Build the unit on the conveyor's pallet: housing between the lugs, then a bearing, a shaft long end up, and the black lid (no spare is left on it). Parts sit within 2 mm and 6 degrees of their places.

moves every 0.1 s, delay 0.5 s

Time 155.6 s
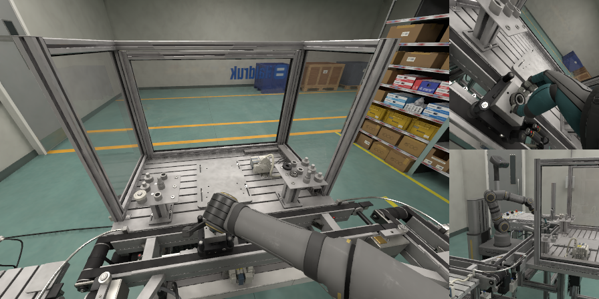C531 R491616335500600500485500599026t513519605i521557605m506558605e555553258

Rt500499500i500499500m500499500
Ri500501500m500501500
Rt500499500i500502500m500502500
Rt500499500i500503500m500503500
Rt500497500i500503500m500503500
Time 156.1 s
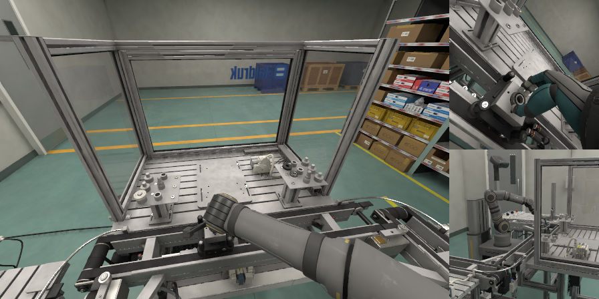C531 R491616335500600500485500599026t513519605i521557605m506558605e555553258

Rt500496500i500505500m500507500
Rt500497500
Rt500499500m500504500
hold
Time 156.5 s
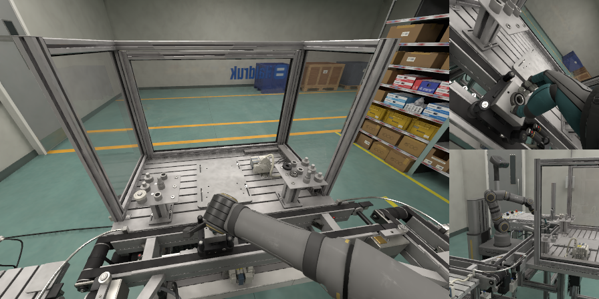C531 R491616335500600500485500599030t513517605i520559605m506559605e555553258

hold
hold
R499491502t500506500i500495500m500495500
R497482504
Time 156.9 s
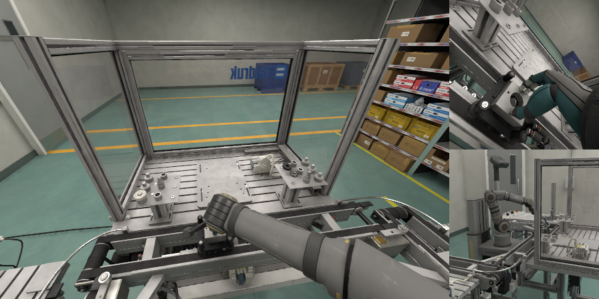C531 R491616335500600500485500599039t513513605i520564605m506565605e555553258

R487473510t500506500i500495500m500495500
R476469517t500502500i499499500m500499500
R463467525t500505499i499497500m500497500
R455467530t500501500i500499500m500499500
R451468533t500504499i500497499m500497499
R449470534t500499500i501500500m500499500
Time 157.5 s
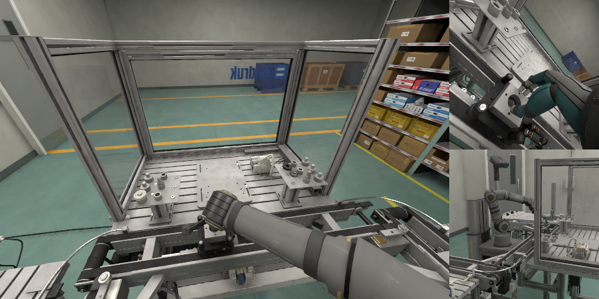C531 R490613335500600500485500599030t513518605i520560605m506562605e555553258

R448472534i500501500
R447474535
R447476536
R447477536
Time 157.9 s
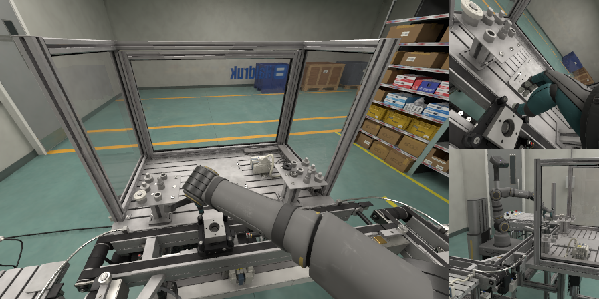C531 R479603343500600499485501599024t513522604i520558605m506559605e546550264

R449481535
R452486532
R463496525
R475504518
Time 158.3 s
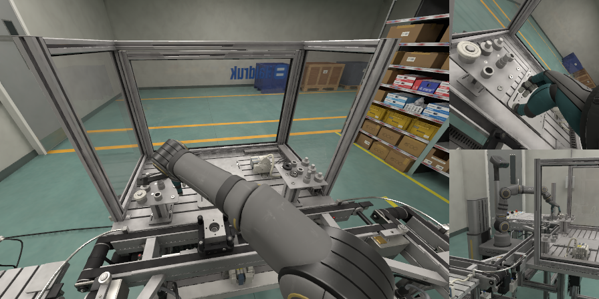C533 R463600350501600499485501599025t513521604i520558605m506558605e529556269

R487507510
R495506505
R499503502501500501500
hold
